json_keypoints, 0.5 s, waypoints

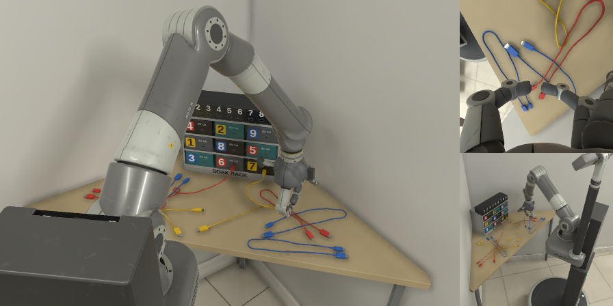R 528 -300 86, -3 -7 -100, 93 -37 0, 16, tips 0 -21 158, 30 125 157, 0 18 160, -30 125 157. Base. Camera -419 -239 955, 80 10 -59, 12 -99 -1
{"arm": {"points": [531.8, -292.4, 206.0, 511.6, -293.9, 86.4, 544.7, -307.1, 86.2], "thumb": [0.0, -20.5, 157.9], "index": [30.3, 124.8, 156.6], "middle": [0.0, 18.4, 160.2], "ring": [-30.3, 124.9, 156.9]}, "base": [0.0, 0.0, 0.000]}

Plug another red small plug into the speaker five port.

{"arm": {"points": [519.2, -341.2, 187.2, 503.7, -332.1, 67.3, 526.2, -359.5, 67.5], "thumb": [0.0, -21.0, 157.8], "index": [30.3, 124.9, 156.5], "middle": [0.0, 18.3, 160.2], "ring": [-30.3, 124.1, 157.1]}, "base": [0.2, 0.0, 0.000]}
